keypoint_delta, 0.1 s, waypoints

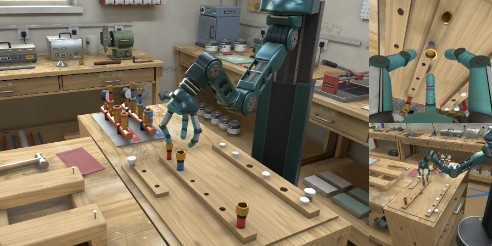R 3 459 1016, -4 100 -4, 94 5 34, 59, tips 0 -38 152, 33 19 152, -33 19 152. Base. Camera 594, 1 37 93, 100 -3 0

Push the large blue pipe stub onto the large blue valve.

R500500499505500502496500499t500501500i499500500m500500500 B500500500
